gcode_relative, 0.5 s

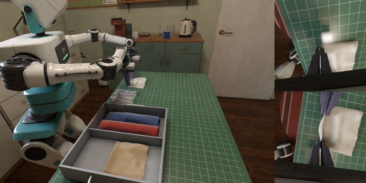R 464 179 16, 9 19 -98, 92 -38 2, 5. L 506 278 16, -7 -19 -98, 91 -41 1, 4. Base. Camera 370 -790 508, 14 86 -50, 98 -19 -5

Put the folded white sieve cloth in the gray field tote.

T1 G91 G1 X-0.1 Y0.2 Z0.9
T2 G91 G1 X-0.3 Y-0.1 Z1.1 A0.0 B0.0 C0.0 S4.4
